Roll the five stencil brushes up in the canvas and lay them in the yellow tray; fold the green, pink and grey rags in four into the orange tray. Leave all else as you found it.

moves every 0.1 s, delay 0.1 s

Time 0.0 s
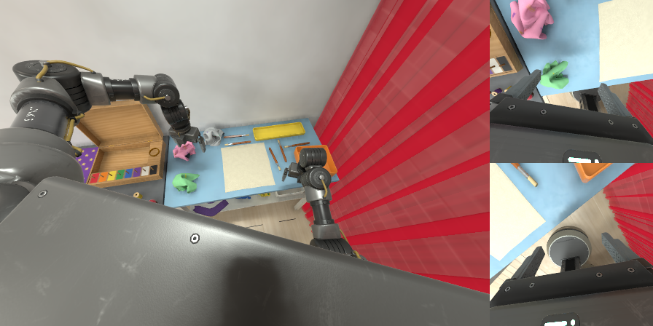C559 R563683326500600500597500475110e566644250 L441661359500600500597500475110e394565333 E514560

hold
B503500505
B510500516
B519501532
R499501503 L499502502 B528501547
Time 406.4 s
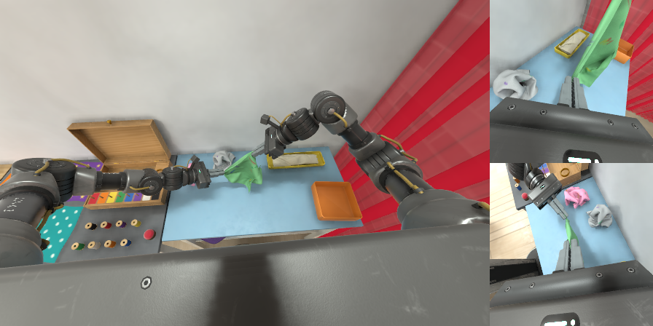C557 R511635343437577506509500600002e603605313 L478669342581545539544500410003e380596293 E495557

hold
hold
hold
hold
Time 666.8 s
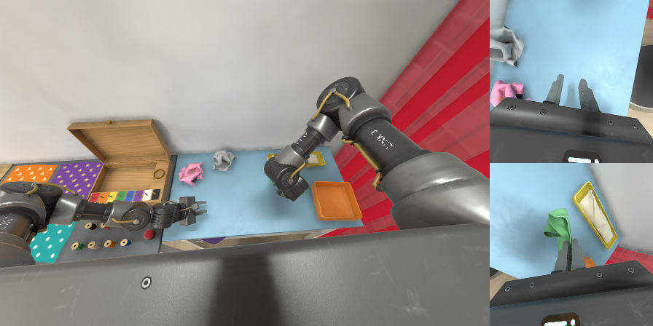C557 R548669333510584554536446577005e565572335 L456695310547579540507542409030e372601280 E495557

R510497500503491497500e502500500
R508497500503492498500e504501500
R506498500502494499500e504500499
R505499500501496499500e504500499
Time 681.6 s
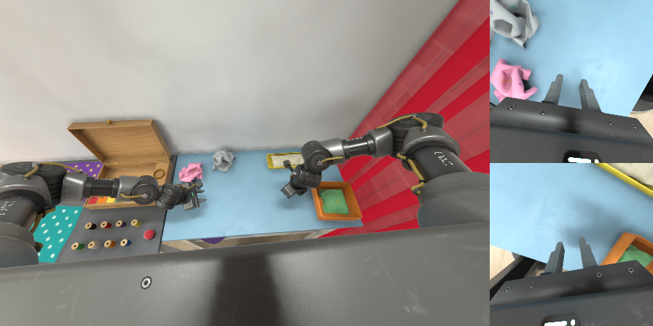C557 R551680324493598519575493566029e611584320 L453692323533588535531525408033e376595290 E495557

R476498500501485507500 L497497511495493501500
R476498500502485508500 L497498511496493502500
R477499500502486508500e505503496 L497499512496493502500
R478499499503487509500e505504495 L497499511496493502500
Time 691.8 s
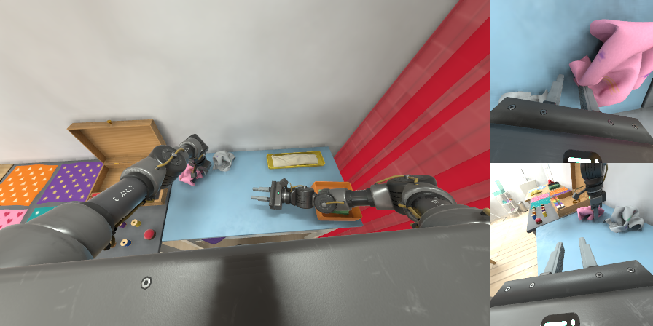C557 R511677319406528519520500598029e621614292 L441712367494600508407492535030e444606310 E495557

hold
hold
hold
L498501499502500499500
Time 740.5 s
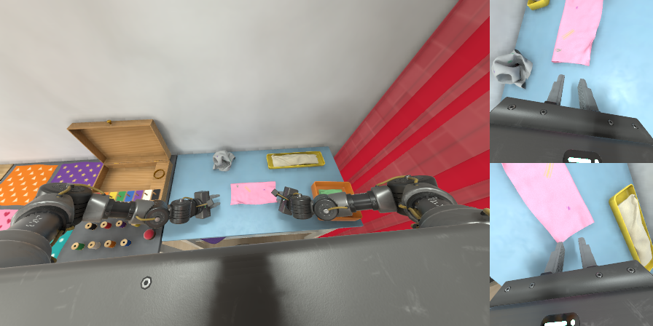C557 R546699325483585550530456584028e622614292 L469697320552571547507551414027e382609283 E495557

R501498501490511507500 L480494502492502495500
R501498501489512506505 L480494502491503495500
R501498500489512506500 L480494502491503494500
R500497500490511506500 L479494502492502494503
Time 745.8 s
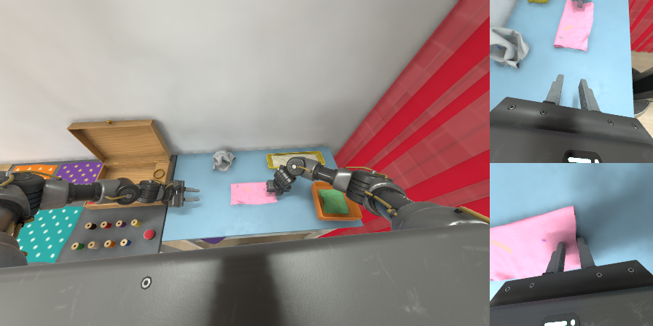C557 R541714336493599510600507504024e598622301 L448690322570568520508521403030e368593282 E495557

R495501500500500500493
R493501500500500500493
R492501500500500500494
hold
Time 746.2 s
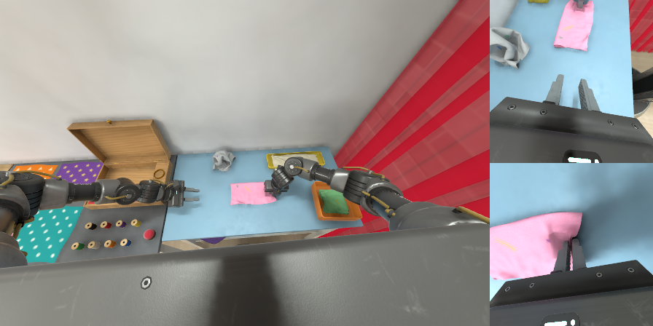C557 R538714336493599510600507504006e596623301 L447690322570568520508521403030e368593282 E495557

hold
L500500500
hold
R500501500500500500490
hold
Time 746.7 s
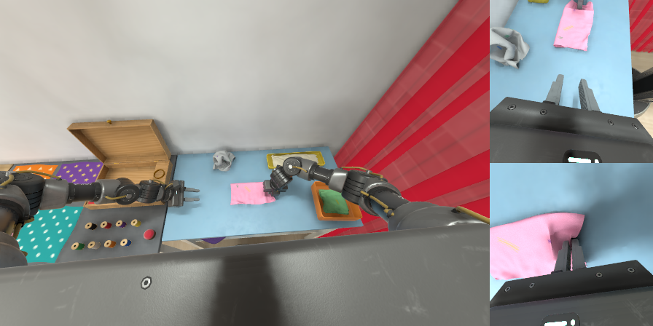C557 R537714336493599510600507504005e595623302 L447690322570568520508521403030e368593282 E495557

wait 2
R500499500
R500495500
R500491500
R499486500
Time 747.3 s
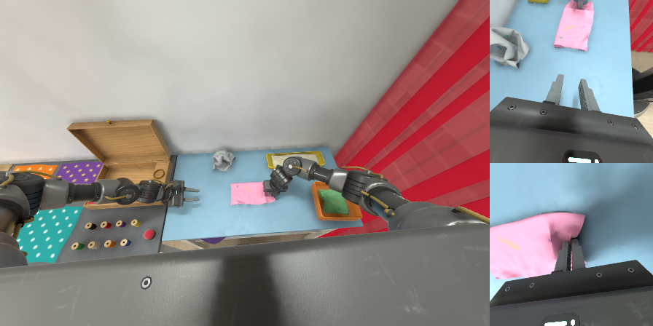C557 R537713336493599510600507504004e595623301 L447690322570568520508521403030e368593282 E495557

R498483500500501499500
R497483500
R494484500
R492485499500500499500
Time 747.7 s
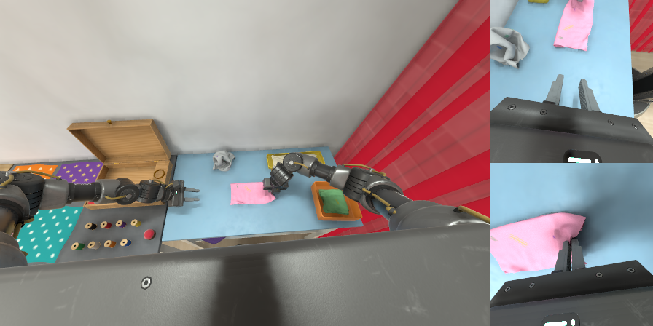C557 R536707336493599511600506503004e596621303 L447690322570568520508521403030e368593282 E495557

R490486499
R488487500500500498500
R488488500
R487488499500500498500
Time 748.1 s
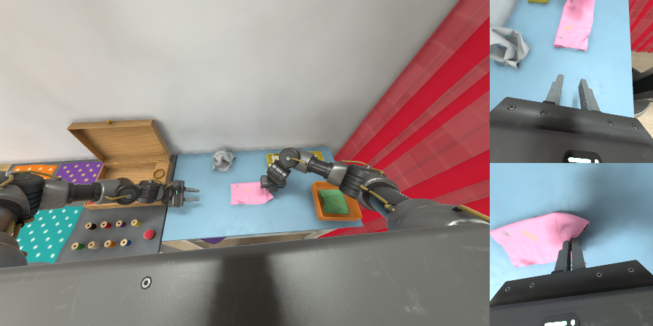C557 R532701336495599511600505503004e592620305 L447690322570568520508521403030e368593282 E495557

R487490499e486492512
R485491499500500499500e485488516
R485493499500500498500e483487516
R484494498e481488515
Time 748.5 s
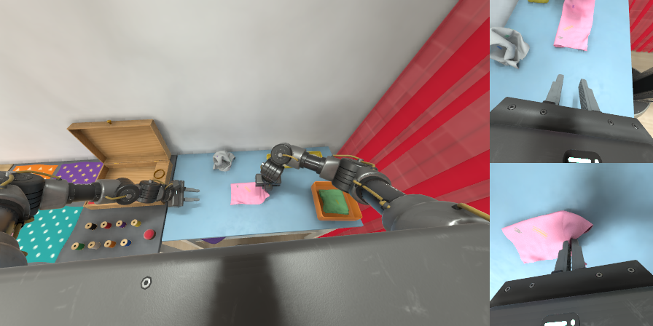C557 R527696335497599511600503503004e587617310 L447690322570568520508521403030e368593282 E495557

R483494498500501498500e481488514
R483494499e479488514
R483495499500500498500e479487513
R486496499e481489510
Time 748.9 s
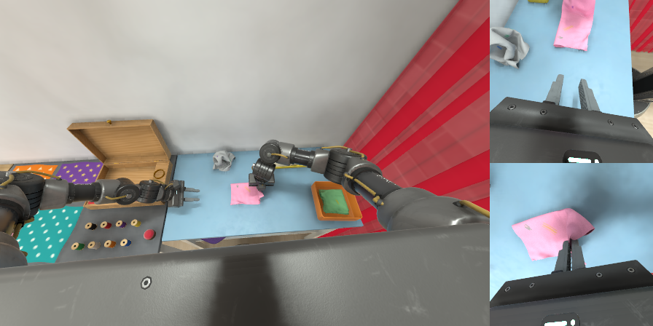C557 R520694335499599512600500502004e579612316 L448690322570568520508521403030e368593282 E495557

R489496499500500499500e485492507
R493497499
R496499499
hold
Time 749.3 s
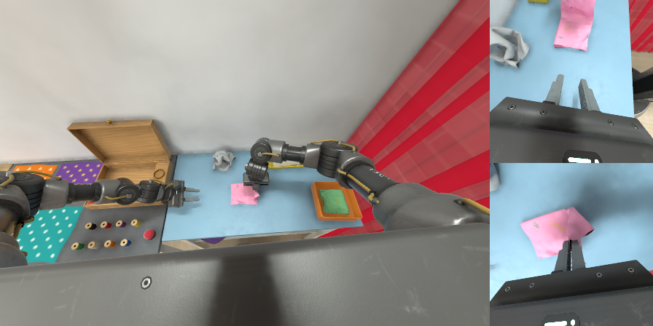C557 R515692334501599512600499502004e573609319 L448690322570568520508521403030e369593282 E495557

hold
hold
R500500500
R498500500500500499500
R495501499
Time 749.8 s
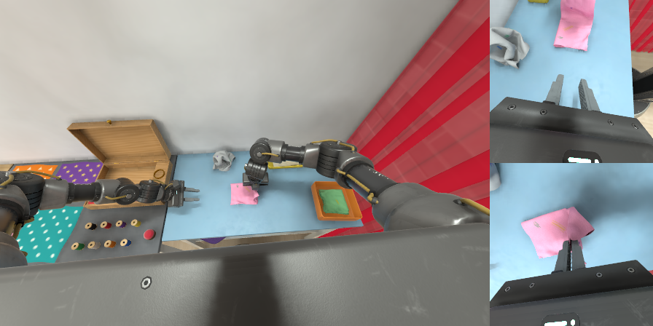C557 R514692334501599512600499502004e572609319 L447690322570568520508521403030e368593282 E495557

R492501499501500499500
R489501499501500499500
R487502499501501498500
R486503500
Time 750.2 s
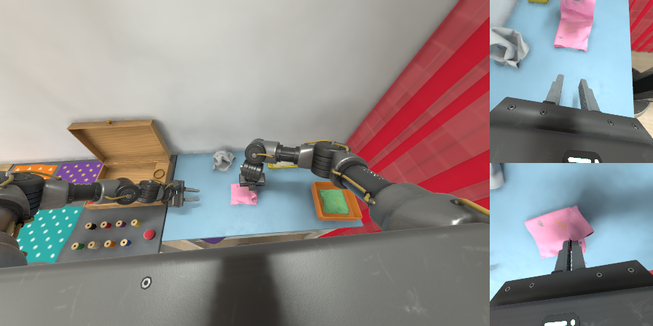C557 R511693334503599512600497502004e568609319 L447690322570568520508521403030e368593282 E495557

R485503499500500498500
R486502499
R486502499501500499500
R487504499501500499500
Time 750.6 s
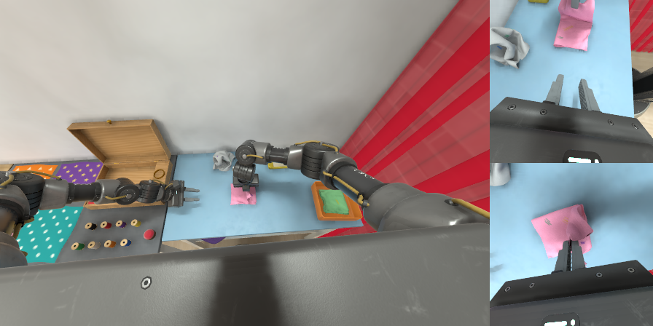C557 R505694334505599513600495502004e560609318 L448690322570568520508521403030e369593282 E495557

R487506499500500498500
R488507499
R488508499501500499500
R489509499501500499500
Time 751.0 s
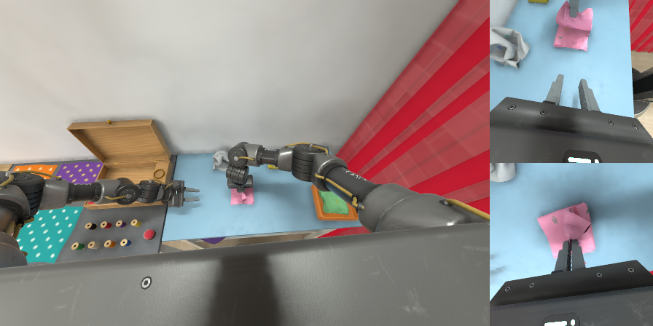C557 R499697333507599513600493502004e552610317 L447690322570568520508521403030e368593282 E495557

R489510499
R489510499500500499500
R491510499
R492511500
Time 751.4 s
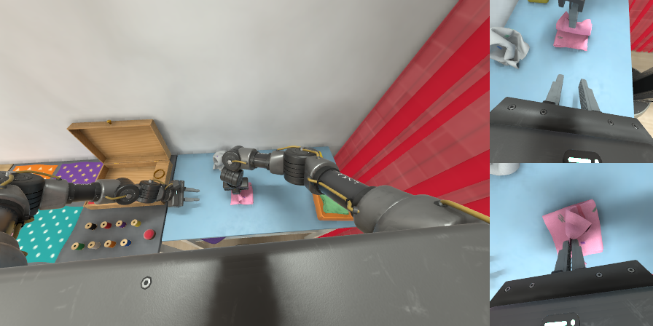C557 R494701333509599513600491501004e545611315 L447690322570568520508521403030e368593282 E495557

R494513499501500499500
R495514499
R496514499
R497511500
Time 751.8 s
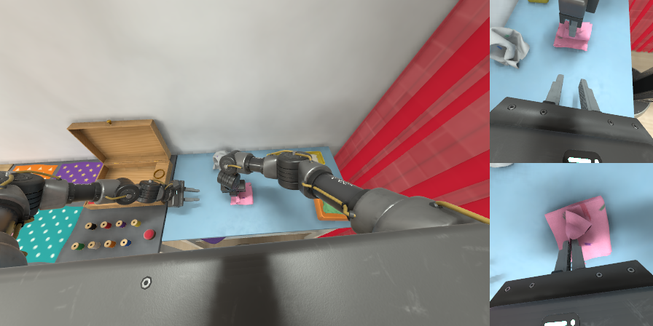C557 R492707333510599514599490501004e540612312 L447690322570568520508521403030e368593282 E495557

R498509500
R498506500
R499503500500500500510
R497501500500501499509
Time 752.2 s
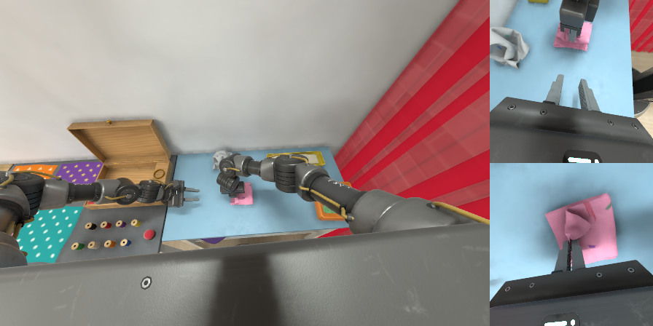C557 R491710333510599514599490501004e538613310 L447690322570568520508521403030e368593282 E495557

R495500499500501499516
R492499499500500499500
R492499500500500498527
R492499500
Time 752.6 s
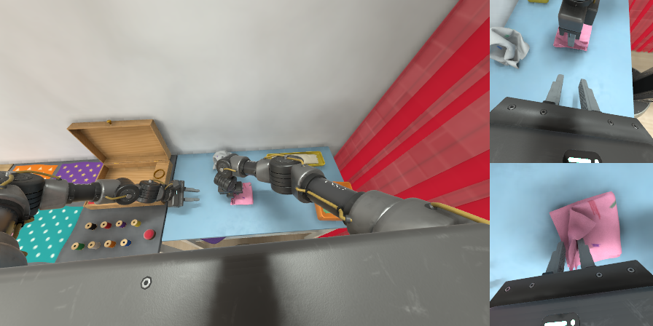C557 R488710333511598514599488501031e534613308 L447690322570568520508521403030e368593282 E495557

R492500499500500499500
R495500500500500499500
hold
hold
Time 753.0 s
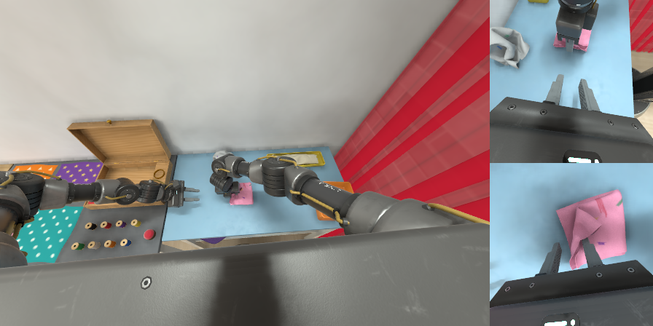C557 R486710333513598514599486500040e528612306 L448690322570568520508521403030e368593282 E495557

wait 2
R500500500
R499500501501500501500
R497500502502500503500
R496500503503499504500e510500505
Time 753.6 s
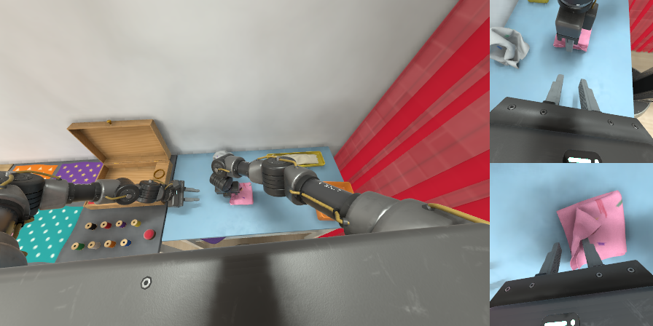C557 R486710333513598514599487500040e529612306 L448690322570568520508521403030e368593282 E495557

R495500503504499505500
R495499503504499505500
R496500505503500504500
R496499506503499504500
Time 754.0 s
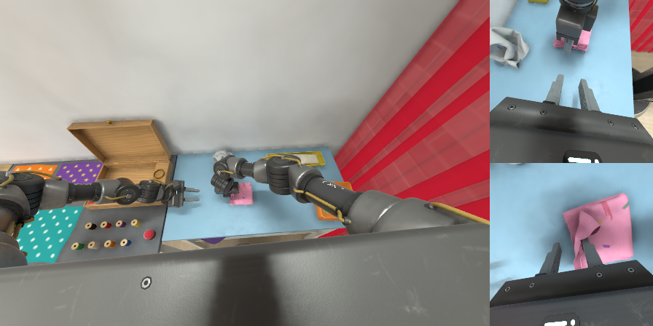C557 R484710334506598520600493501040e533613308 L447690322570568520508521403030e368593282 E495557

R496499507503499503500
R497499508503499503500
R498499508
R499499507502500502500
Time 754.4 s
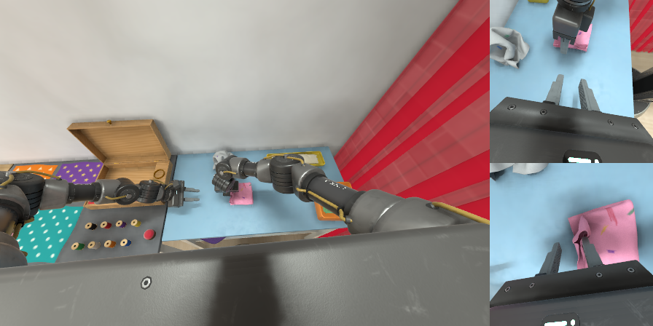C557 R482710337502597524600498502040e535613309 L447690322570568520508521403030e368593282 E495557

R498499504502500502500
R499500503
hold
hold
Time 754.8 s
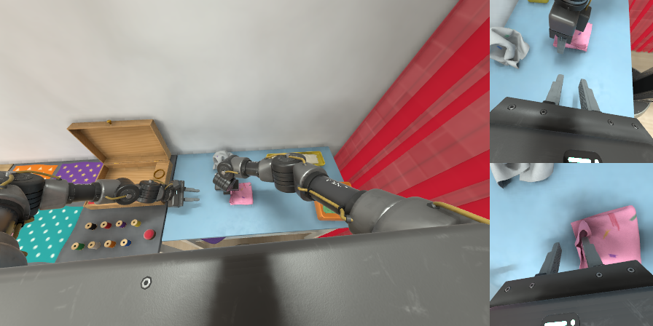C557 R481710339500597526600500502040e536613310 L447690322570568520508521403030e368593282 E495557

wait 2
R500499501
R499499503502500501500
R497499505
R497499506503499502500
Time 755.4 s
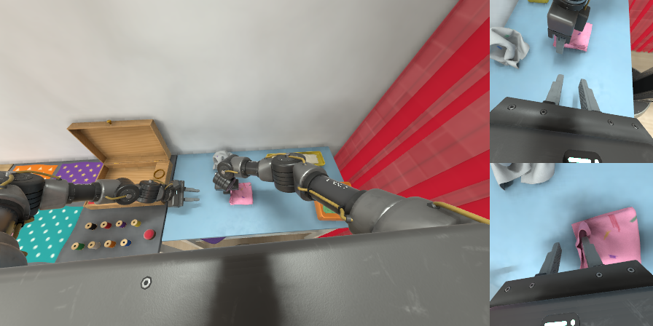C557 R481709340499596527600500502040e537613310 L447690322570568520508521403030e368593282 E495557

R496499507503499502500
R497499507503500501500
R497499506503500501500
R498499504
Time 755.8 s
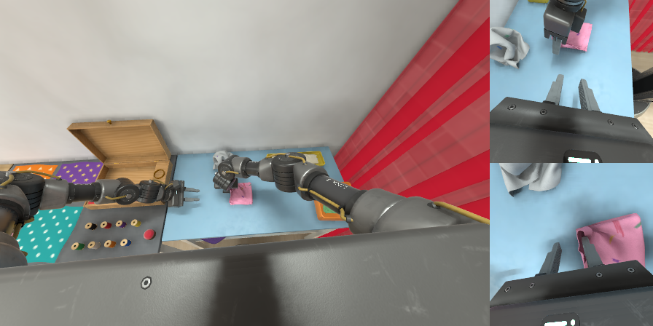C557 R480709343497595530600502503040e537612310 L447690322570568520508521403030e368593282 E495557

hold
R500499501
hold
hold
hold
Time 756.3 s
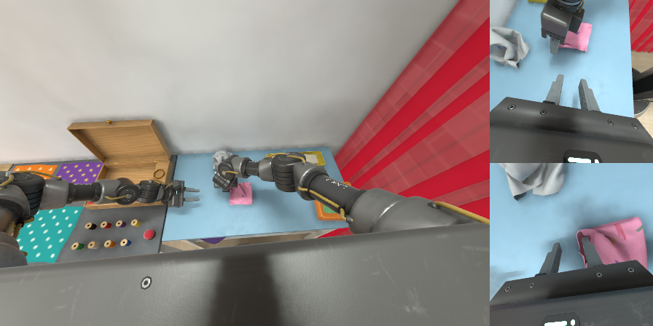C557 R479709344496595532600503503040e537612310 L447690322570568520508521403030e368593282 E495557

hold
R500498499
R500495499499500500500
R500492498498500499500
R502492496497501498500
R504494493496501497500
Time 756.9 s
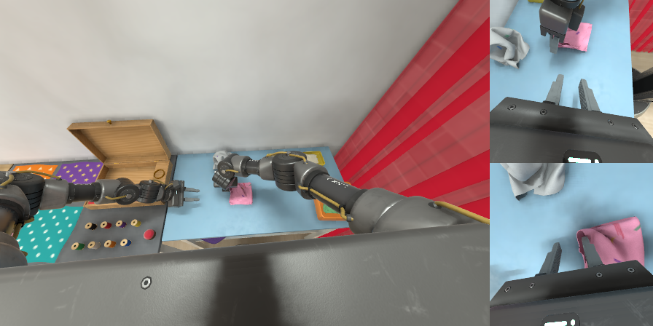C557 R479707344497595531600503503040e537612311 L447690322570568520508521403030e368593282 E495557

R506496490495501496500
R508498488495501495500
R509500487495501495500e493497499
R509500487495501495500
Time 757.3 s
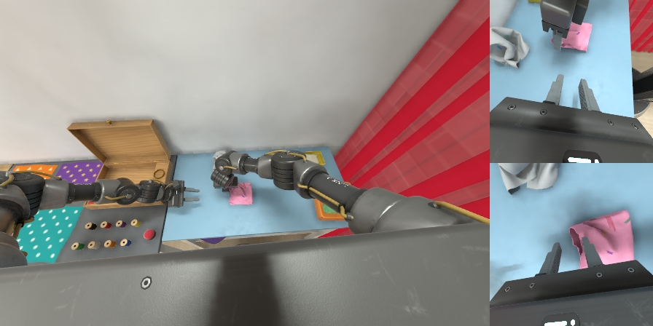C557 R481705340502597525600497502040e536611311 L447690322570568520508521403030e368593282 E495557

R508499488496501496500
R508500490496501496500
R506500493
hold
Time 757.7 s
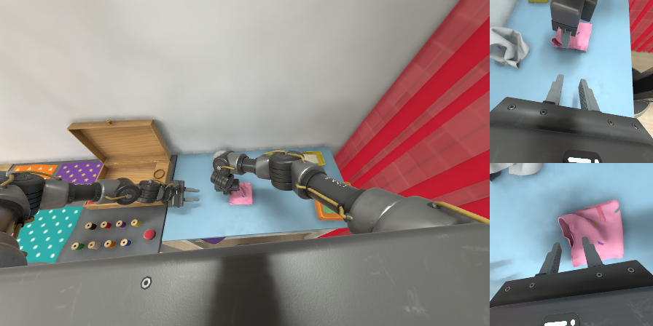C557 R485705335508598519600491501040e534610311 L448690322570568520508521403030e369593282 E495557

R501501499499500499500
hold
hold
R500499499
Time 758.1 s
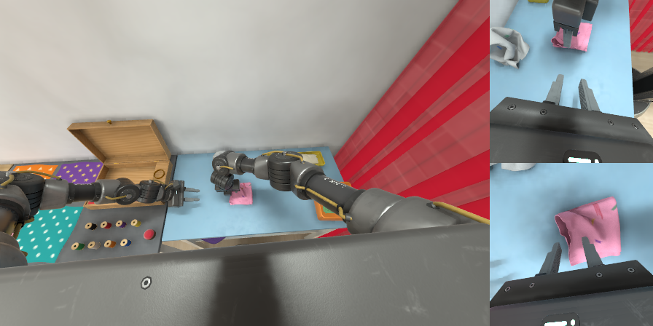C557 R485705334510598517599490501040e533610310 L447690322570568520508521403030e368593282 E495557

hold
hold
R500501501
R500502502500500501505
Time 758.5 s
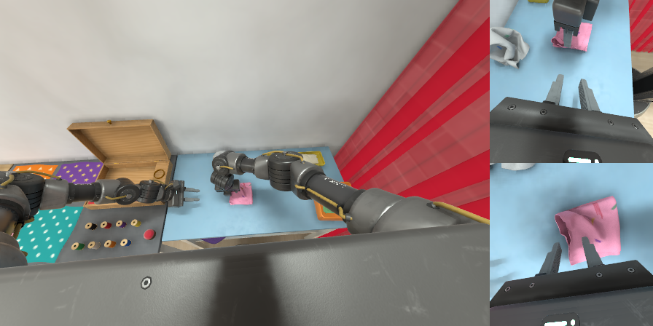C557 R485705334510598517599490501040e533610310 L447690322570568520508521403030e368593282 E495557

R501503504500500503500
R502505506500499504508
R502506507500499504500
R502506507500499504500
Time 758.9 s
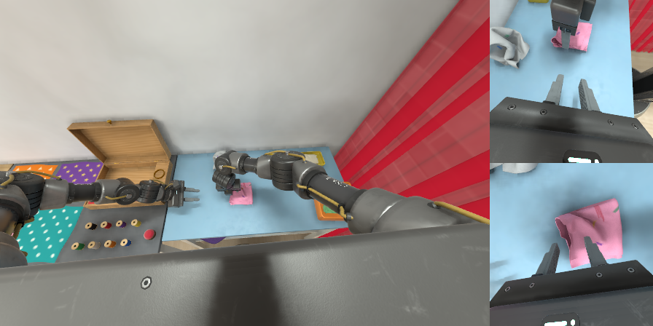C557 R486706336507598517600493501048e536611311 L448690322570568520508521403030e369593282 E495557

R501507506500499504500
R501508504500500503500
R500508501499500502500
R500508499499500502500
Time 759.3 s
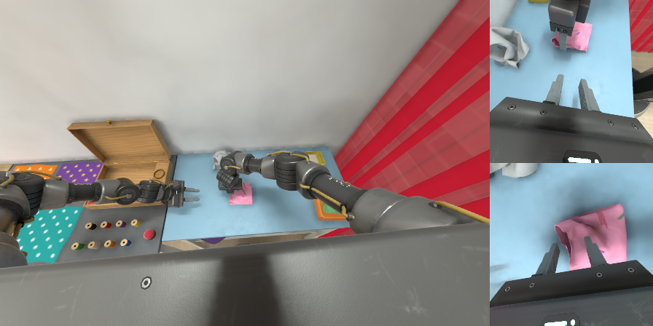C557 R486710338502599517600498502048e539612311 L447690322570568520508521403030e368593282 E495557

R500507498
R501505497499500501500
R500503495
R500501494
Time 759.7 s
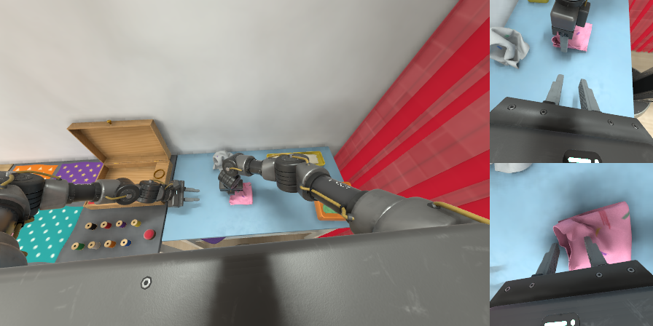C557 R486712337500599515600500502048e539614310 L447690322570568520508521403030e368593282 E495557

R500500494
R500500495
R501500494499500500500
R501500494
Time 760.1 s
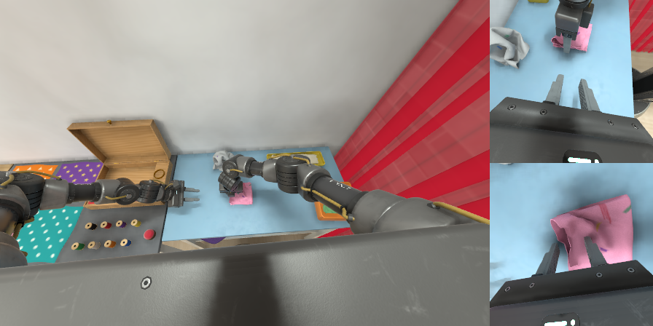C557 R486713335499599515600500502048e540614310 L447690322570568520508521403030e368593282 E495557

R500500495
R500500495
R501499496
hold
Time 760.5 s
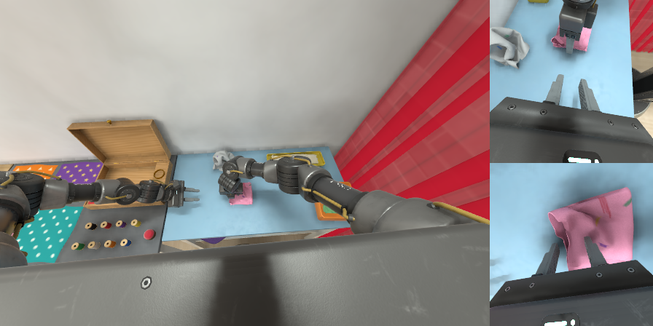C557 R486713333499599514600500502048e541615309 L447690322570568520508521403030e368593282 E495557

R500500499
hold
hold
hold
hold
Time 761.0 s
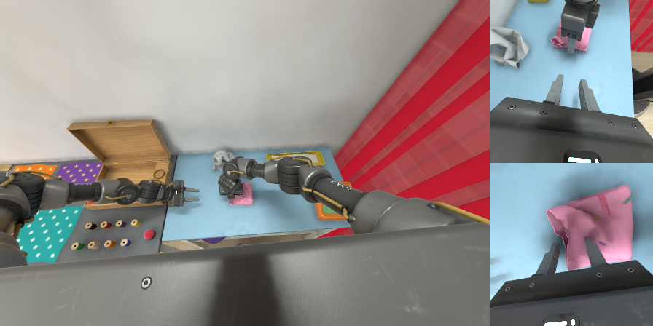C557 R486713332499599514600500502048e541615309 L447690322570568520508521403030e369593282 E495557

R500502500
R500503500
hold
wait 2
R500501499
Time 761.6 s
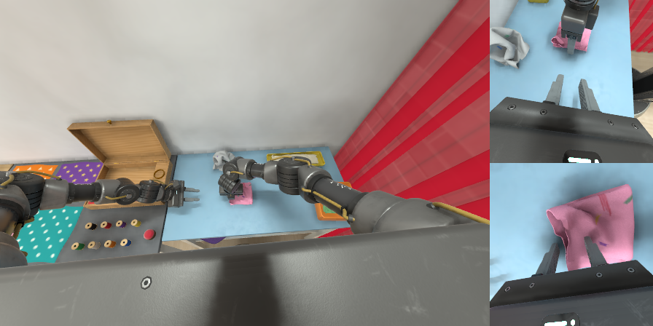C557 R486714332499599514600500502048e541616309 L447690322570568520508521403030e368593282 E495557

R500501497
R501500495
R501501494
R501501493
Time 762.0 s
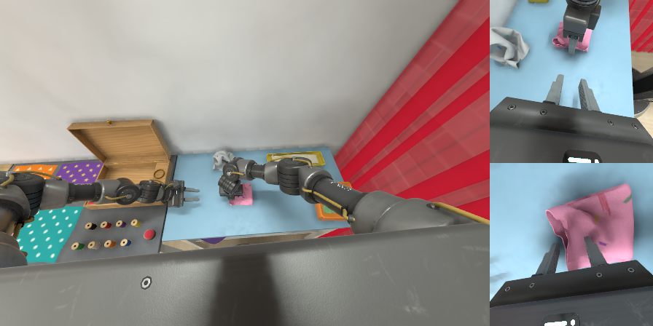C557 R487713331500599514600500502048e541616309 L447690322570568520508521403030e369593282 E495557

R500501493
R500501494
R500501494
R501501495
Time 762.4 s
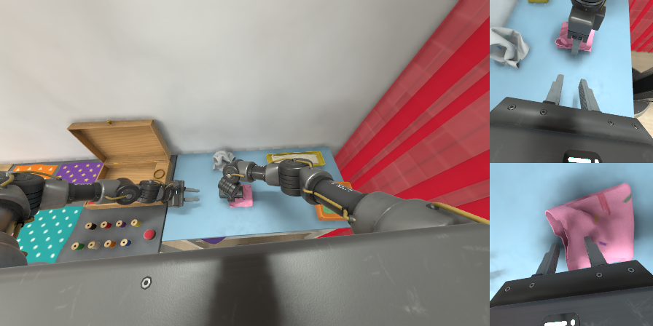C557 R487714328500599514600500502048e542617309 L447690322570568520508521403030e368593282 E495557

R501501496
hold
hold
hold
R500499500498500497500
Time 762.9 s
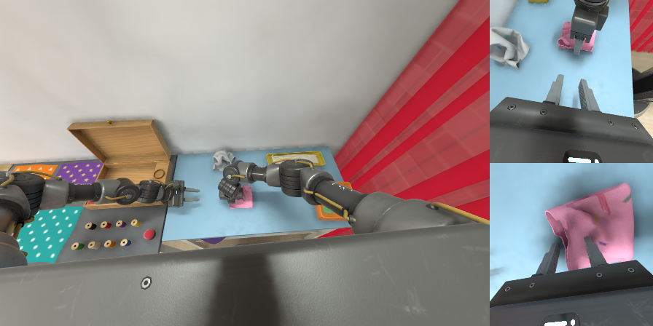C557 R487714327499599514600500502048e543618308 L447690322570568520508521403030e368593282 E495557

R500497500497500495500
R500498500497501494500
R501500500498501494500
hold
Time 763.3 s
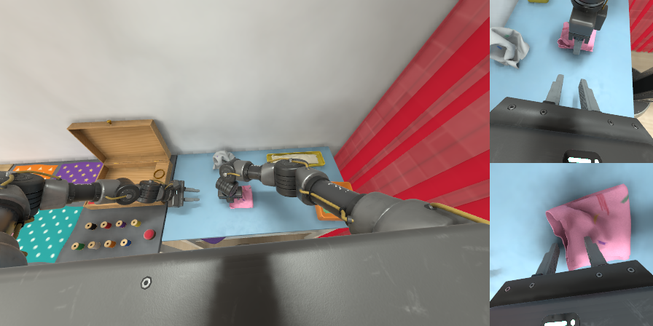C557 R487713327505599511600494502048e538616307 L447690322570568520508521403030e368593282 E495557

hold
R501500501
hold
hold
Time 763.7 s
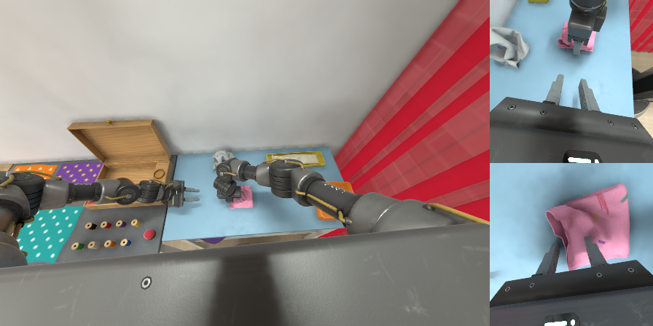C557 R487713327508599510600491502048e534615307 L447690322570568520508521403030e368593282 E495557

R500501500
R500502500
R501503500
R501502500500500500494
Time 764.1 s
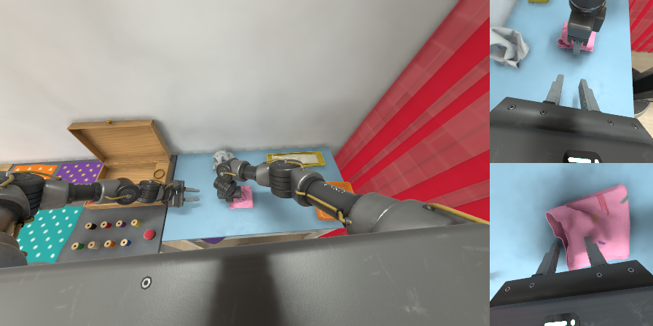C557 R487714327508599510600491502048e534615306 L448690322570568520508521403030e369593282 E495557

R503502500
R504502500500500500488
R505502500
R506501500500500499493
